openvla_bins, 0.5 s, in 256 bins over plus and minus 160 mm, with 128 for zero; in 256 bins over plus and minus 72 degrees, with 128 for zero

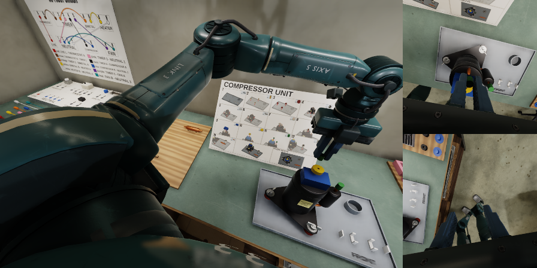R 470 276 102, 0 76 65, 12 65 -75, 48. L 321 52 444, 0 75 66, 93 24 -27, 13. Base. Head 48 41. Camera 553, 0 -75 -66

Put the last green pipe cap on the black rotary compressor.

128 128 128 128 128 128 110 128 133 131 128 128 128 0 128 128 128 128 128
